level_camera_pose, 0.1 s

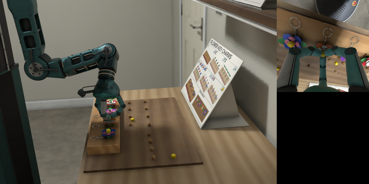R -136 519 1086, 0 100 1, 19 -1 98, 10, tips 0 -12 136, 12 7 136, -12 7 136. Base. Camera 592, -2 36 93, 100 5 0
R466630521500600501519499598010t500500500i500500500m500500500 B500500500

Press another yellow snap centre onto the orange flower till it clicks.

R466630522500600500519500598000t500505497i492495495m508495494
